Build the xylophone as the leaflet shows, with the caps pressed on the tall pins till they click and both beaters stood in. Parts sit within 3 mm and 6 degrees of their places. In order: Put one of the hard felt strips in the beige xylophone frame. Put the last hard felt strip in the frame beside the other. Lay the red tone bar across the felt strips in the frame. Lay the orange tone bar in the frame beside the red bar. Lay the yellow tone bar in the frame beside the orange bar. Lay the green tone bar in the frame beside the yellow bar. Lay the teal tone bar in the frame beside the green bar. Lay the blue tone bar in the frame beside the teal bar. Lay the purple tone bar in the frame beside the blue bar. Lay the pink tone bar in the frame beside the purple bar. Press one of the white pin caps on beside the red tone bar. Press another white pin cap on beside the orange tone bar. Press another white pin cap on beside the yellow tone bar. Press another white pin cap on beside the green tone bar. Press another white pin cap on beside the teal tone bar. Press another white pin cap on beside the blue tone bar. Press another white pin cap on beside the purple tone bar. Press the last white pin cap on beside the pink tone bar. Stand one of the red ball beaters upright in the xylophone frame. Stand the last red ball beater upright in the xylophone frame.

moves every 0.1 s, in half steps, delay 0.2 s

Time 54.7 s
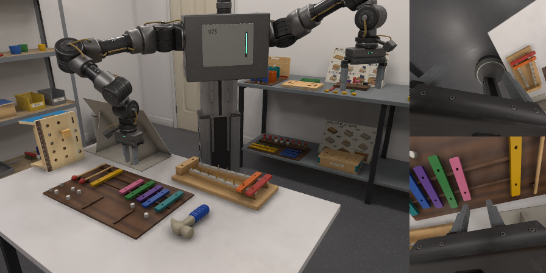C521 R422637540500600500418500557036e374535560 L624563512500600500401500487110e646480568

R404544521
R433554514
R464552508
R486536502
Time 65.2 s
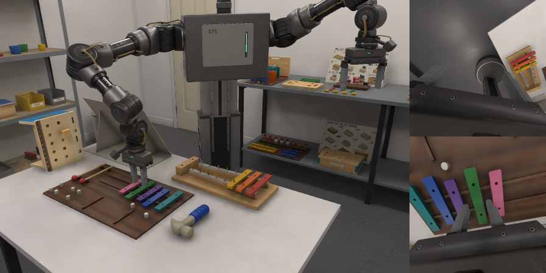C521 R435649519500600500418500557036e392540538 L624564512500600500401500487110e646480568

hold
R500508500
R500518500
R500530500
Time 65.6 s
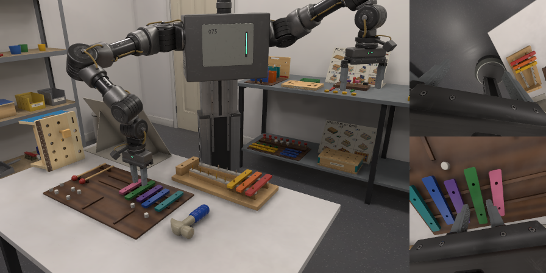C521 R435649519500600500418500557036e392539538 L624563512500600500401500487110e646480568

R500534500
R499530501
R500522500
hold
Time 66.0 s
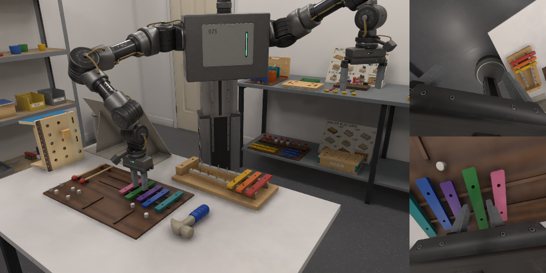C521 R435654519500600500418500557036e393542538 L624563512500600500401500487110e646480568

hold
hold
R500500500500500500464
hold
hold
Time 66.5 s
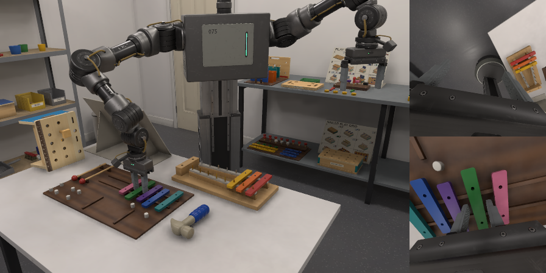C521 R435656519500600500418500557036e394544537 L624563512500600500401500487110e646480568

hold
hold
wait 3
R500480500
R503458500
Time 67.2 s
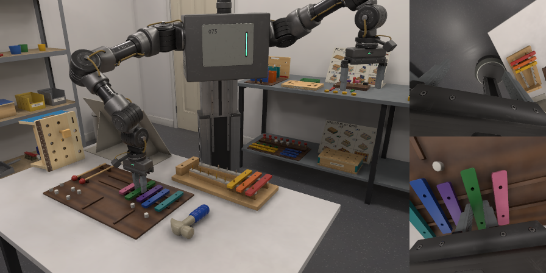C521 R435657519500600500418500557023e394544537 L624563512500600500401500487110e646480568

R515430502e492454497
R534414505
R566418508
R594436510
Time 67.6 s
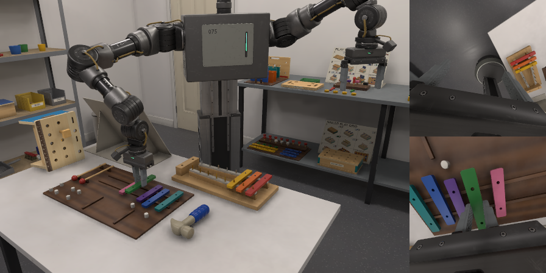C521 R437648519500600499418501557023e393540538 L623563512500600500401500487110e646480568

R617464511501502501500
R624482510e602504431
R627496513e614508433
R627498513e618510440
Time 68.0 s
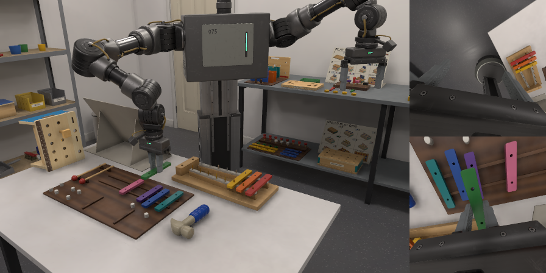C521 R451637521500600499418500557023e401535530 L624563512500600500401500487110e646480568

R627500513e621512449
R627500513500502500500e623514458
R627500513e625514466
R627500513e628514475
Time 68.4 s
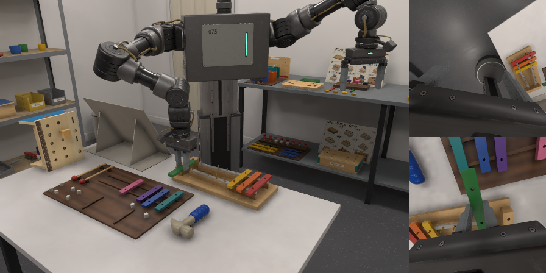C521 R475637523500600500418500558023e423537519 L624564512500600500401500487110e646480568

R625500512499502499500e624510483
R625502512
R617506511
R601512512
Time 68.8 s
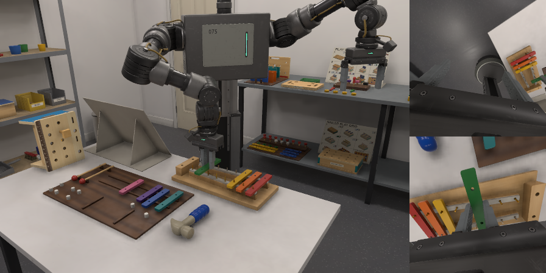C521 R502637526500600500419500559023e447539513 L624564512500600500401500487110e646480568

R570520507
R541524504
R514518501
hold
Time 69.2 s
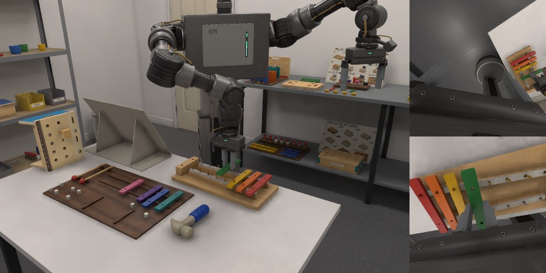C521 R519640527500600500419500559023e466542514 L624564512500600500401500487110e646480568

hold
hold
hold
R499502499
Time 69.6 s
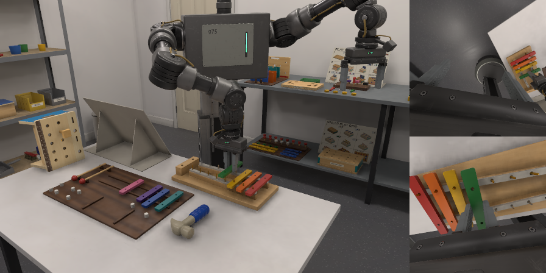C521 R520641528500600499419500559023e468544515 L624563512500600500401500487110e646480568

R499506499500502500500
R499510499
R499510499
R500512500
R499512501
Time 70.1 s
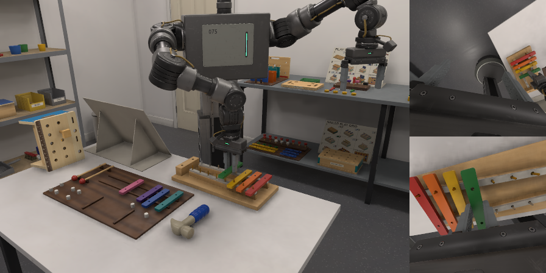C521 R520642527500600499420500560023e468545515 L624564512500600500401500487110e646480568

R499512501
R500512500
R500512500
R500512500
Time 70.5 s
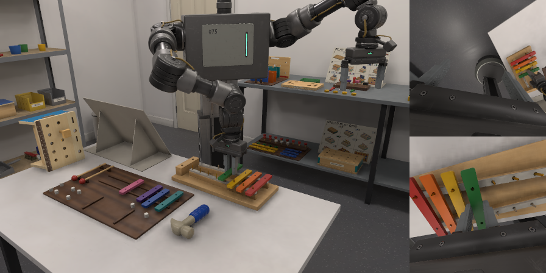C521 R520644527500600499420500560023e468547515 L624564512500600500401500487110e646480568

R500512500
R500512500
R500510500
hold
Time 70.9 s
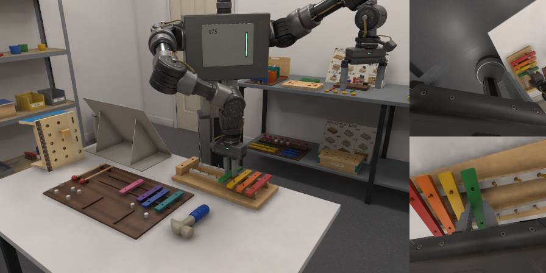C521 R520647527500600499420500560023e468548516 L624564512500600500401500487110e646480568

hold
hold
R499500501500500500510
R499500501500500500507
hold
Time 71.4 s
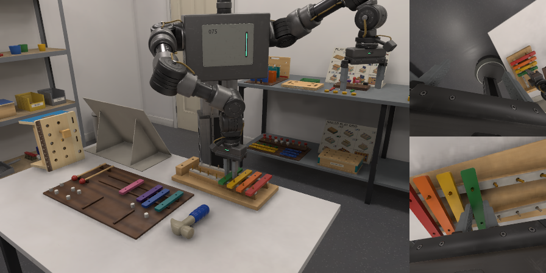C521 R520648527500600499420500560023e468549516 L624564512500600500401500487110e646480568

hold
R500496500
R500482500
R496464498500500500506
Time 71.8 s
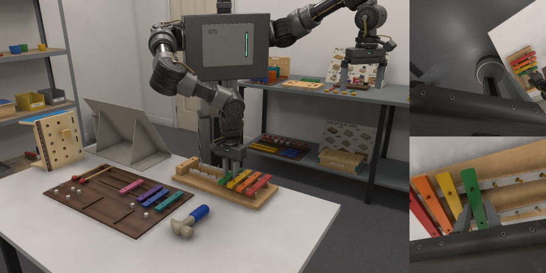C521 R520648527500600499420500560030e468550516 L624564512500600500401500487110e646480568

R474450486
R444446473e444450485
R415460458501498501500e413450486
R398476449
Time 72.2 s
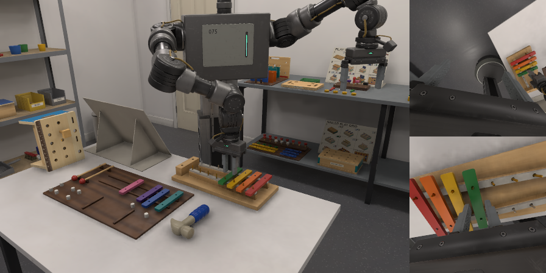C521 R519643527500600499420501560034e466546515 L624564512500600500401500487110e646480568

R389492444
R390498445500498500500
R389500444500496500500
R390500445
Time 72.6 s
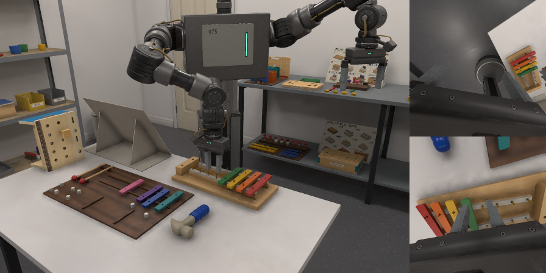C521 R504637519500600500419500559036e449538513 L624564512500600500401500487110e646480568

R389506444500498500500e409486522
R391514447500498500500e419490524
R404534452e441504521
R420550461500498500500e459522517
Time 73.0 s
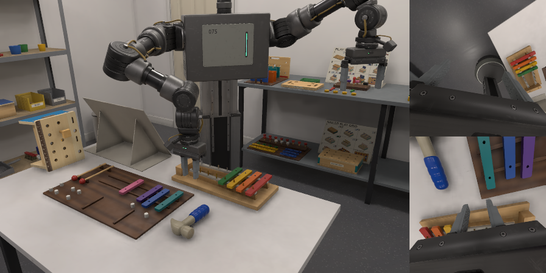C521 R483637509500600500418500557036e430536516 L624564512500600500401500487110e646480568

R452556476
R477546489
R495526497
R500510500
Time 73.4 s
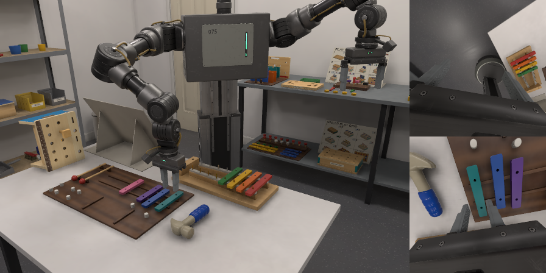C521 R465645500500600501417500556036e421539520 L623563512500600500401500487110e646480568

hold
hold
hold
R500508500
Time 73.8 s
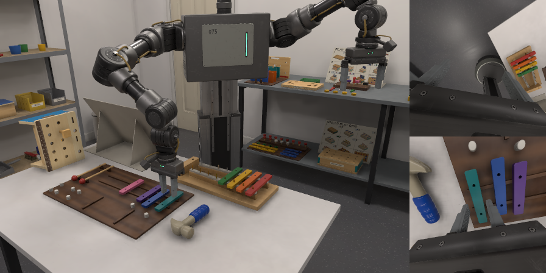C521 R464649499500600500417500556036e421541520 L624563512500600500401500487110e646480568

R499518501
R500530503
R500534503
R500532500
R500522500
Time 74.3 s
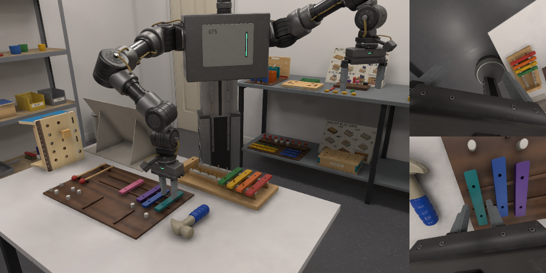C521 R464652499500600500417500556036e422543520 L624564512500600500401500487110e646480568

R500512500
hold
hold
R500500500500500500464
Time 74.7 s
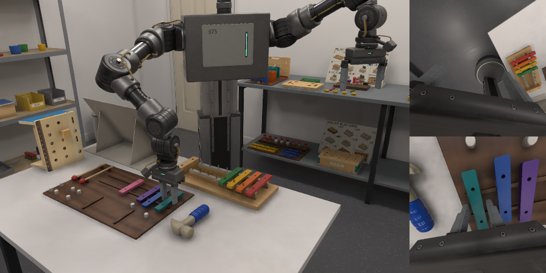C521 R464657499500600500417500556036e423546520 L624564512500600500401500487110e646480568

hold
hold
hold
hold
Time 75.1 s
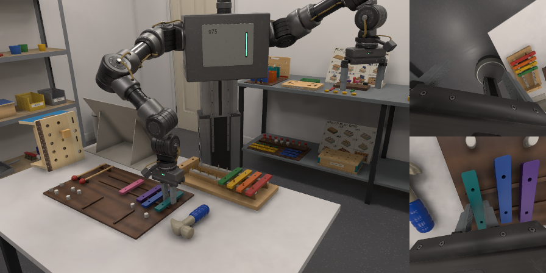C521 R464657499500600500417500556023e423547520 L624563512500600500401500487110e646480568

hold
R499482501
R503460503
R512430508
R527414519500502500500
R550416536e511448488
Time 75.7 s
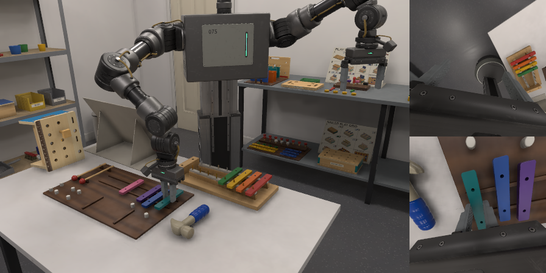C521 R464654499500600500417500556023e422545520 L624564512500600500401500487110e646480568

R571436552e535464482
R590462565e558486478
R599482570501502501500e575502476
R601494571e585514478
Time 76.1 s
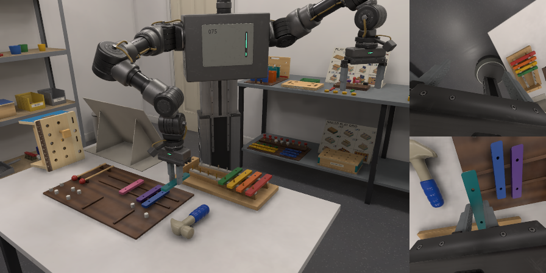C521 R472639505500600499418500557023e423536518 L623563512500600500401500487110e646479568

R602498573500502500500e593518481
R599502572500502500500e597520486
R599504572501502499500e604520491
R594508566e604520496
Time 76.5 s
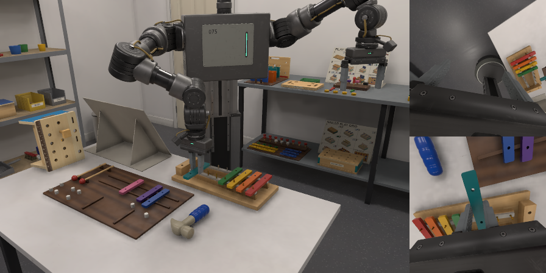C521 R491637518499600500419500558023e439537514 L624563512500600500401500487110e646479568

R579512556
R554520540
R530522522
R509518508
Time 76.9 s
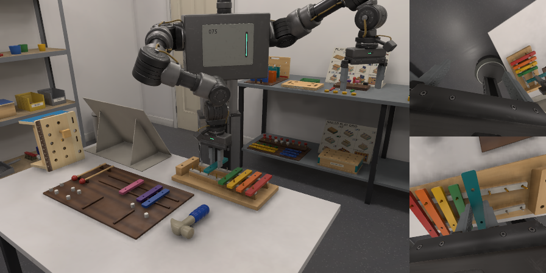C521 R508638531500600500419500559023e457541513 L624564512500600500401500487110e646480568

hold
hold
hold
hold
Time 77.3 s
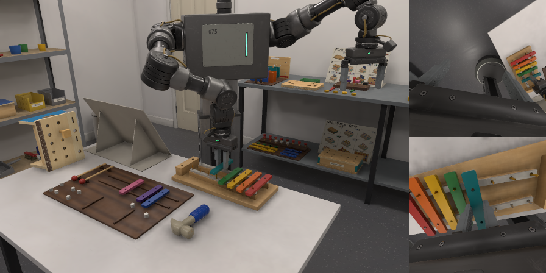C521 R512641534500600500419500559023e462545514 L624563512500600500401500487110e646480568

R500500500500502500500
R500504500
R500508500
R500512500
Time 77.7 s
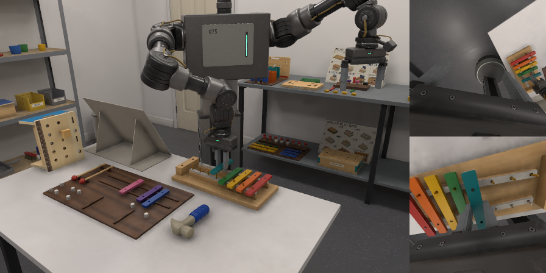C521 R512641534500600500419500559023e462544514 L624564512500600500401500487110e646480568

R500512500
R500512500
R500512500
R500514500
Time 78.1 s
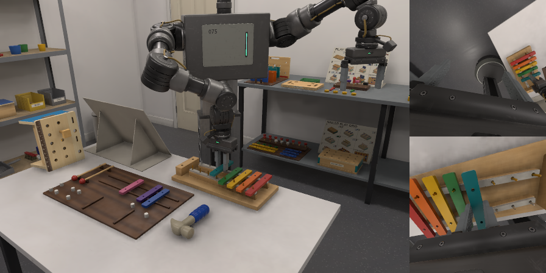C521 R512643533500600500420500560023e462546514 L624564512500600500401500487110e646480568

R500514500
R500512500
R500512500
R499512501
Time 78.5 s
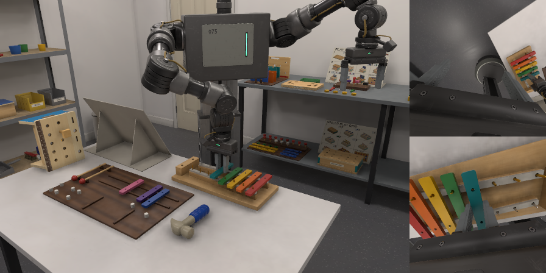C521 R512646533500600500420500559023e462548515 L624563512500600500401500487110e646480568

R499510501
hold
hold
hold
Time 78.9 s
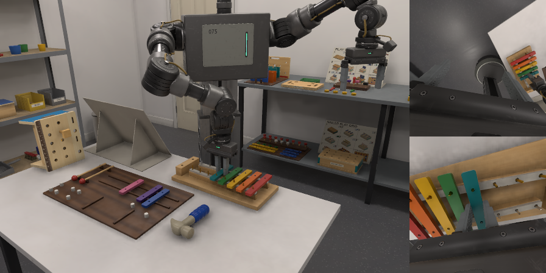C521 R512648533500600500420500560023e462550515 L624564512500600500401500487110e646480568

R500500500499500501510
R500500500499500501507
hold
hold
R500496500
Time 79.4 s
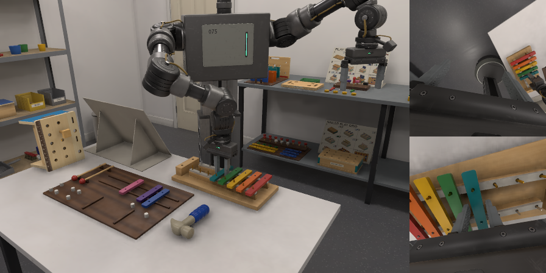C521 R512648533499600500420500560033e462550515 L624564512500600500401500487110e646480568

R500480500
R495462497
R468448485
R435448469500498500500
